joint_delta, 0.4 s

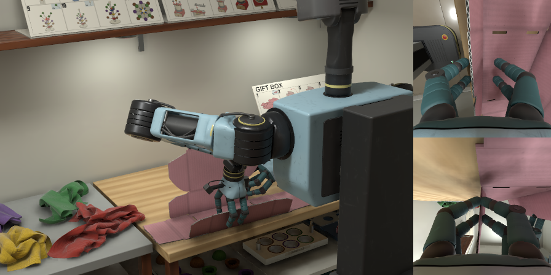R joints 53 42 -78 81 -51 42 6, 503 -40 43, 8 87 -49, -100 9 0, 0, tips 19 -8 126, 19 4 125, -19 5 126, -19 -10 128. L joints 97 37 -122 126 -114 64 92, 367 107 45, 18 -1 -98, 98 -7 18, 41, tips 19 28 131, 19 -30 131, -19 -29 131, -19 29 131. Torso joints 739. Base. Camera -972 952 827, 82 -47 -32, -51 -86 -3

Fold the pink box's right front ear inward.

R498495497494498500499500t500514492i500478485m500475482r500529482 L498506487545408518570481t500492500i500514500m500513500r500491500 B500500500
